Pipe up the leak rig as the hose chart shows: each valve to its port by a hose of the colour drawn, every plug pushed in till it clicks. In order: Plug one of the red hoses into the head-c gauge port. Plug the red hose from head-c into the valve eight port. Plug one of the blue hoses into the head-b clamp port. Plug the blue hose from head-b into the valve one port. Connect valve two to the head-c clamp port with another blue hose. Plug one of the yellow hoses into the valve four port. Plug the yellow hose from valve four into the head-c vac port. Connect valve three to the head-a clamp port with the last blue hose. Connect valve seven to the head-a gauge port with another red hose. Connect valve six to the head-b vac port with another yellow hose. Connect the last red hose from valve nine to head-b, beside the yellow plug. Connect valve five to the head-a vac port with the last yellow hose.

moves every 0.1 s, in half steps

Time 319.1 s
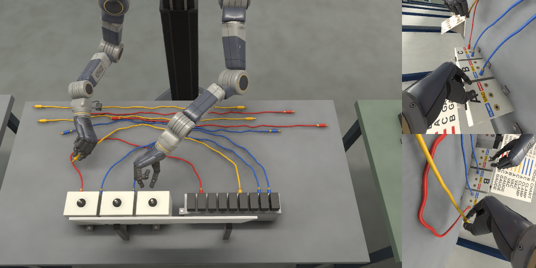C562 R391783379446552434575496434000t514537625i516560626m507543568r490541560l478540554e408779502 L458773348497568427600504500007t515469624i515437626m506456574r491460566l479461559e534754440

R468494470499536502500t501509498i501491498m500501499r500500499l500500499
R454496461499534502500t501510497i501490497m500501498r500501498l500501499
R444494452499528502500t502511497i502489497m500500497l500501498
R449492449t502512496i502488496m500500497r500501498
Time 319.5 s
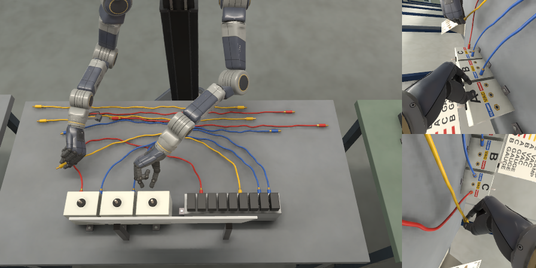C562 R380782370432552448559496419000t514537625i516559626m507544565r490542558l478541553e404777493 L458773348497568427600504500007t515469624i515437626m506456574r491460566l479461559e534754440

R463492454r499501498l500501498
R488494466498496499500m500501498
R514494477498490499500
R531496489499478502500t501510497i501490497r500500499
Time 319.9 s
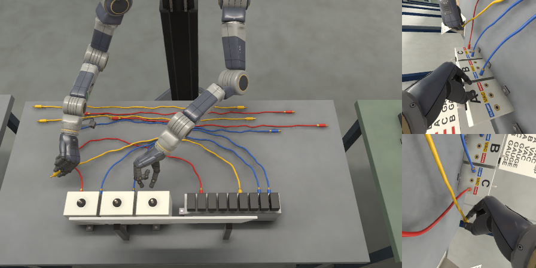C562 R378782364434552446561495421000t514537625i516559626m507545563r490543557l478542551e396773486 L457773348497568427600504500007t515469624i515437626m506456574r491460566l479461559e534755440

R536498499499466502500t501508498i501493498m500500501r500499500
R530498504500462500500t501507498m500499502r500499502l501499501
R527498503500462500500t501508498i501492498m500499503l501499502e429454510
R527498503500462500500t501509497i501491497e427446505
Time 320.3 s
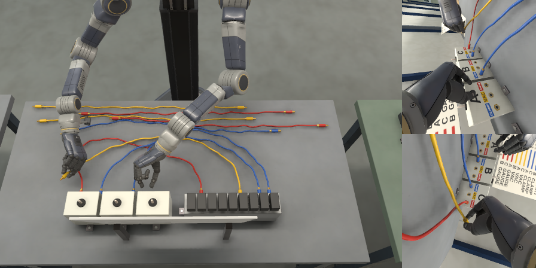C562 R386782362452551428582496443000t514537625i516559626m507544565r490542558l478541553e385767489 L457772348497568427600504500007t515469624i515437626m506456574r491460566l479461559e534754440

R526500504500462500500t501510497i501490497m499500500
R528500505500462500500t501511496i501489496m500501499r500501499l500500499
R528498503500462500500t502512496i502488496m500501498r500501498l500501498
R532498500500462500500t502511497i502490497
